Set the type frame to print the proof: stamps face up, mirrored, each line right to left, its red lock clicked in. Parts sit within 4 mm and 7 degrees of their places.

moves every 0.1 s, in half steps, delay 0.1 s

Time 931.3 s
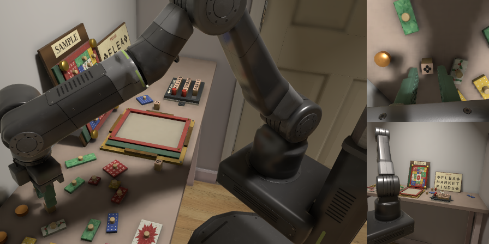C536 R438637354500600500575500434027e515530376

R501520502
R501514502500500500473
hold
hold
hold
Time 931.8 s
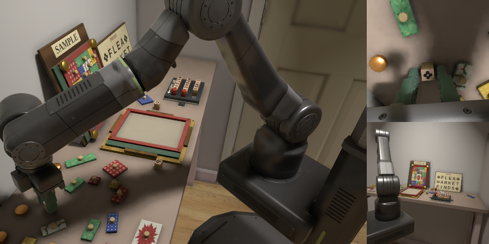C536 R438641354500600500575500434017e513532375

hold
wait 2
R501486502
R502468503
R508440511500498500500
R518424524500496500500
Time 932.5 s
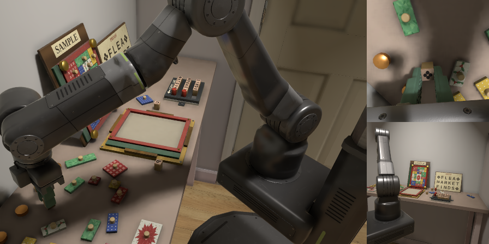C536 R438636354500600500575500434016e514531376

R536432553500494500500
R554452579500492500500
R563474595500490500500
R568490599500488500500
R567498600502488499500
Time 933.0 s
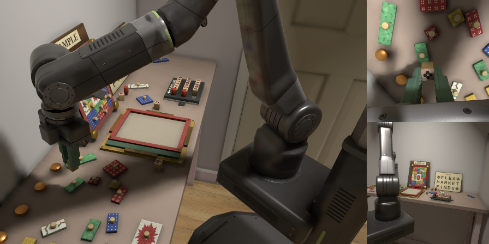C536 R450623372500600500580500440016e526517387

R567498600502488499500
R567500600500488500500
R570500600500488500500
R568498601502488499500
R567498600502488499500
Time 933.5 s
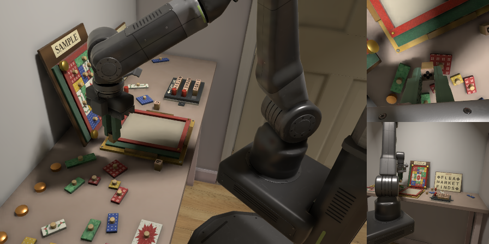C536 R468623399500600499586500449016e540508400

R567500600502488499500
R567500600500490500500
R567498600500490500500
R567498600503488500500
R567498600503488500500
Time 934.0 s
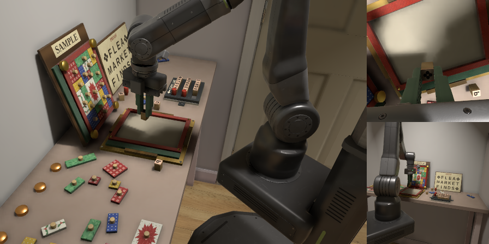C536 R485623426500600499591500458016e551503410

R567498600502488499500
R568500601502488499500
R568500601502488499500
R567500600502488499500
R565498601502488499500
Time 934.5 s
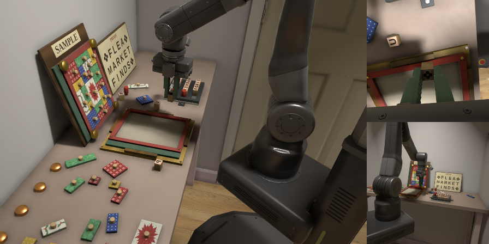C536 R503623453500600499595500469016e560501418

R565500601502488499500
R566504598502490499500
R560516590502490499500
R550526577502492499500
R531530549502494499500
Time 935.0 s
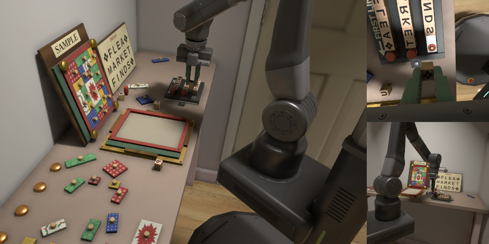C536 R520626478500600499598500479016e562502426

R512528523
R503516508
R501506502
hold
hold
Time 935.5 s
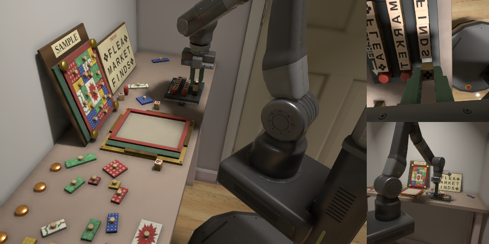C536 R522631483500600500598500481016e558504432

hold
hold
R499498498
hold
R499500498
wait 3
R502506499
R503514500
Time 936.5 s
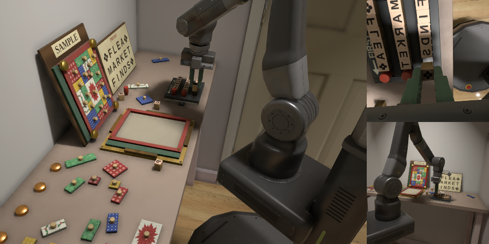C536 R522631483500600500598500481016e558504432

R503520500
R502522499
R500522500
R500520500
R501516502
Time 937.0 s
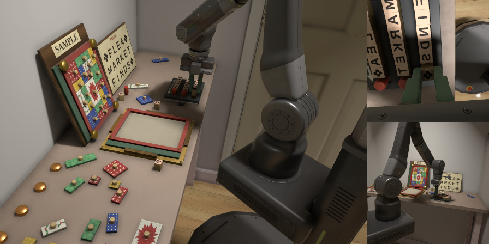C536 R522636483500600500598500481016e554505435

R501512502
R501506502
R501502502
R501500502
hold
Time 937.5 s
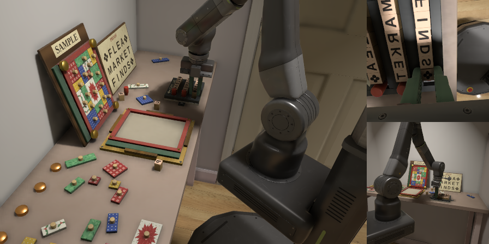C536 R522639483500600500598500481016e552506437

hold
R502500499501500502511
hold
R502498499500500500500
hold
hold
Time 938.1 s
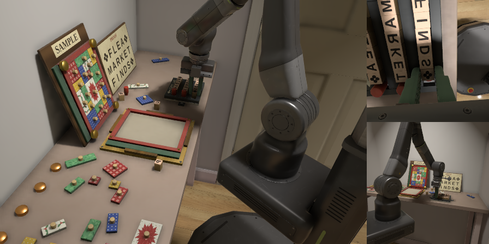C536 R522639483500600500598500481027e552506437

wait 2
R502486499
R497470500500502500500
R480448500500508500500
R460438499500516500500
R430450501500530500500
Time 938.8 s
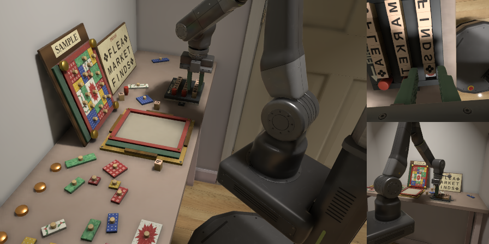C536 R521633484500600500598500478027e555505433

R405472502500540500500
R392490501500544500500
R391496499500544500500
R392500501498546501500
R392500501500546503500
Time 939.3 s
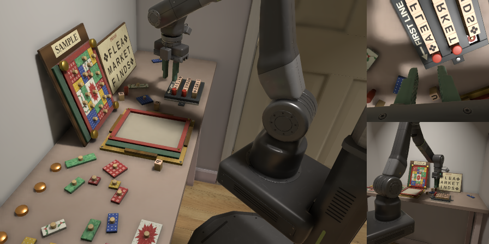C536 R496625484501600500584500446027e546507433

R392500501501546502500
R394502500500544500500
R404516500498540501500
R417528501500536503500
R448530500501524502500
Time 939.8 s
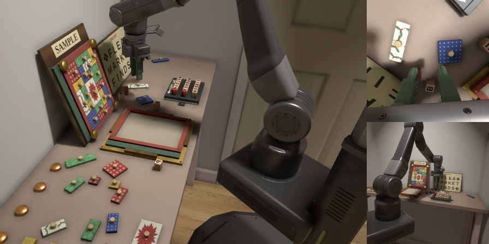C536 R468627484501600500556499417027e528517437

R477526499501510502500
R496514501
hold
R503500500500500500500
hold
